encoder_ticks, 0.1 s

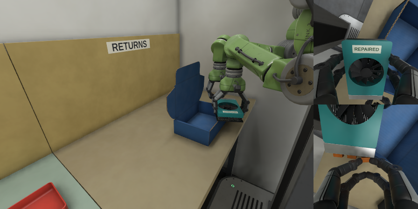R joints -35 -32 33 103 133 130 135, 292 -53 899, 1 0 -100, 84 55 1, 13, tips 18 -14 145, 18 15 146, -18 5 141, -18 -4 141. L joints -48 -36 13 125 134 129 26, 198 64 898, 0 -1 -100, 91 41 0, 89, tips 20 54 147, 18 -51 147, -18 -51 146, -18 54 147. Torso joints 835. Base. Camera 62 705 1207, 59 -70 -41, -78 -62 -7
1654,1681,2426,3220,3556,3527,3578,13,18,-14,145,18,15,146,-18,5,141,-18,-4,141,1501,1643,2199,3475,3571,3518,2344,89,20,54,147,18,-51,147,-18,-51,146,-18,54,147,835,0,0,2048

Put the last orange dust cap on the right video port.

1654,1682,2423,3219,3557,3524,3580,1,18,-15,145,18,16,146,-18,6,142,-18,-4,142,1494,1646,2202,3474,3566,3519,2342,74,20,21,144,14,-2,137,-22,-3,135,-22,4,137,835,0,0,2048
